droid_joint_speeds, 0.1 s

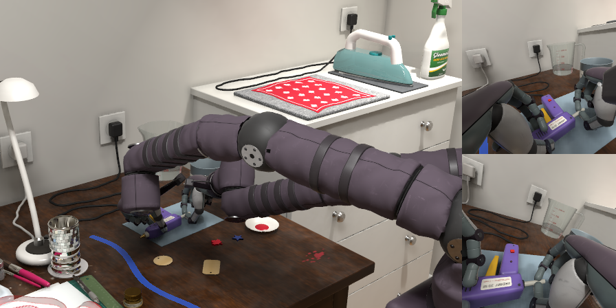R joints -40 110 -69 35 6 20 89, 853 109 7, 36 17 -92, 87 -41 26, 0, tips 14 32 121, 18 47 123, 7 38 65, -9 37 57, -23 35 52. L joints 10 72 -5 43 54 32 -54, 833 204 32, 14 -52 -84, -98 6 -20, 14, tips 15 -18 142, 20 -41 131, 2 -53 139, -8 -23 76, -22 -25 70. Torso joints 509. Camera -342 1025 765, 70 -62 -36, -66 -75 3

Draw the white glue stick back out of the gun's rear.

[0.01, 0.00, 0.00, -0.01, 0.00, 0.00, -0.01, 1.00, 0.000, 0.000, 0.000, 0.000, 0.000, 0.000, 0.000, 0.000, 0.000, 0.000, 0.000, 0.000, 0.000, 0.000, 0.000, 0.00, 0.00, 0.00, 0.00, 0.00, 0.00, 0.00, 1.00, 0.000, 0.000, 0.000, 0.000, 0.000, 0.000, 0.000, 0.000, 0.000, 0.000, 0.000, 0.000, 0.000, 0.000, 0.000, 0.000]
